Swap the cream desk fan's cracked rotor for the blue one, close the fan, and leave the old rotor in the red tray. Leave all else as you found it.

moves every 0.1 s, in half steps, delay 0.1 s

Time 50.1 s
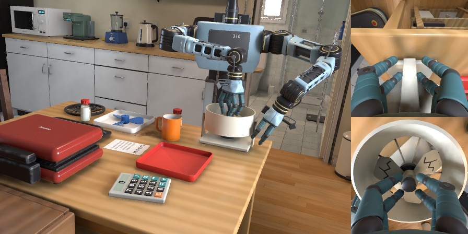C518 R558595566500600500466500594023t518480631i519520631m481520631r481481631e494531606 L587616554460590517461500408045t519531631i519470631m481479631r481521631e661538595

R499500503500658500500e500496500
R498498501500660500500
R498498501500660500500
R501498502500660500500
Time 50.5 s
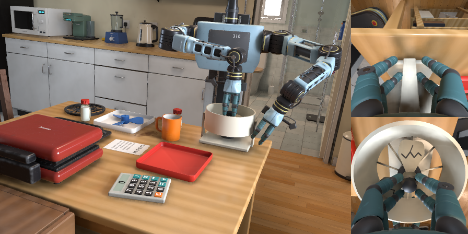C518 R558595566500600500550500586021t518481631i519519631m481519631r481482631e493530606 L587616554460590517461500408045t519531631i519470631m481479631r481521631e661538595

R501500502500660500500e504498499
R501500502500660500500
R498500501500660500500
R499500503500660500500e500498500
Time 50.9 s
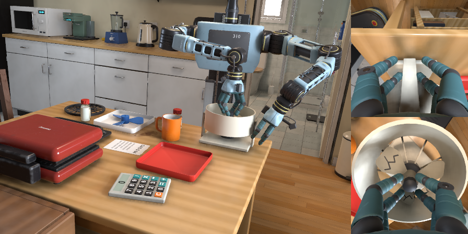C518 R558595566500600500599500514021t518481631i519519631m481519631r481482631e494530606 L587616554460590517461500408045t519531631i519470631m481479631r481521631e661538595

R499500503500660500500
R499498503499660498500
R499498503499660498500e499498498
R498498501500660500500
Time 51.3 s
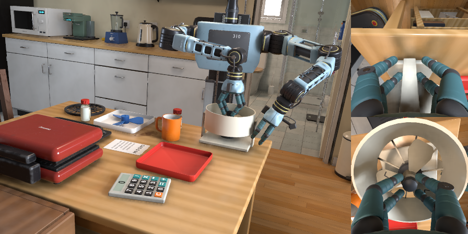C518 R558595566500600500573500432021t518481631i519519631m481519631r481482631e493530606 L587616554460590517461500408045t519531631i519470631m481479631r481521631e661538595

R498500501500660500500
R499500503500660500500e502496499
R501500502500660500500
R499498503500660500500
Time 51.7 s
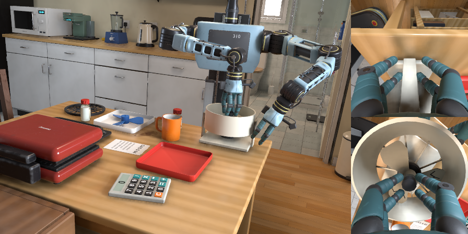C518 R558595566500600500492500400021t518481631i519519631m481519631r481482631e494530606 L587616554460590517461500408045t519531631i519470631m481479631r481521631e661538595

R499500503500660500500e502496499 Le497500497
R499500503498660501500
R498500501498660501500
R500498500498660501500e502496499
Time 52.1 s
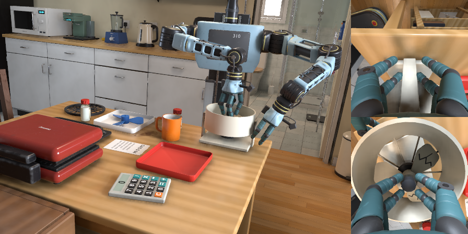C518 R558595566500600500417500444021t518481631i519519631m481519631r481482631e494529606 L587616554460590517461500408045t519531631i519470631m481479631r481521631e661538595

R500498500499634498500 Le497506499
R501498502499586498500
hold
hold
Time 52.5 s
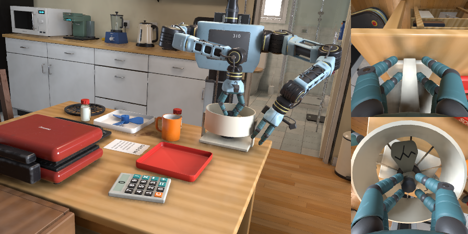C518 R558595566500600500400500509021t518481631i519519631m481519631r481482631e494529606 L587616554460590517461500408045t519531631i519470631m481479631r481521631e661538595

hold
hold
Rt500505500i500495500m500495500r500505500
R496498501500498500500
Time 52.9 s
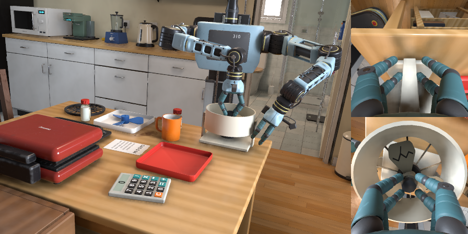C518 R558595566500600500401500512019t518482631i519518631m481518631r481482631e494529606 L587616554460590517461500408045t519531631i519470631m481479631r481521631e661538595

R496498501500496500500t500505500i500494500m500495500r500505500e502494499
Rt500505500i500494500m500495500r500502500
R499498503500492500500t500505500i500495500m500495500r500500499
R499500503500484500500t500505500i500494500m500495500r500500499
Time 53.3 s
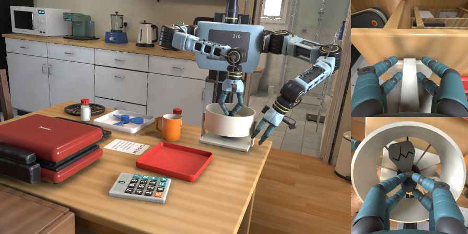C518 R558594566500600500400500509006t518489631i519511631m481512631r481484632e494528606 L587616554460590517461500408045t519531631i519470631m481479631r481521631e661538595

R499500503500462500500t500506500i500494500m500501500
R498500501500436500500t500502499i500498499m500498499r500502499
R498500501500400500500t500505498i500494497m500492497r500508498
R499500503500372500500t500507496i500489494m500486494r500514495e502502499
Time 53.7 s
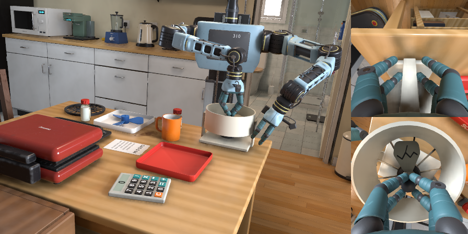C518 R558594566500600500402500479000t519492631i519507631m481510631r481484631e493529606 L587616554460590517461500408045t519531631i519470631m481479631r481521631e661538595

R499498503500354500500t500508495i500487493m500486493r500515494 Le501506502
R499498503498346501500t500509495i500487493m500486493r500516493
R499498503500344500500t499508496r500514494e501504497
R497498503500342500500
